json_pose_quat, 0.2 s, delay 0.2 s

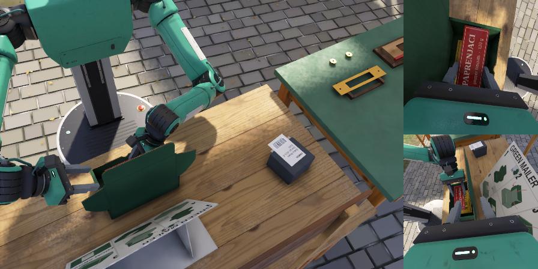R 703 -157 1089, -6 78 -62, 100 7 -1, 46. L 611 -13 904, 2 -48 -88, -100 -7 1, 57. Camera 1195 -129 1935, -49 29 -83, 44 90 5
{"right": {"position": [0.703, -0.157, 1.089], "rotation": [0.321, -0.615, -0.659, -0.292], "gripper": 0.046}, "left": {"position": [0.611, -0.013, 0.904], "rotation": [0.174, 0.710, -0.659, 0.177], "gripper": 0.057}}

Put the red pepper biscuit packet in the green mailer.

{"left": {"position": [0.613, -0.009, 0.855], "rotation": [0.175, 0.710, -0.659, 0.177], "gripper": 0.051}}
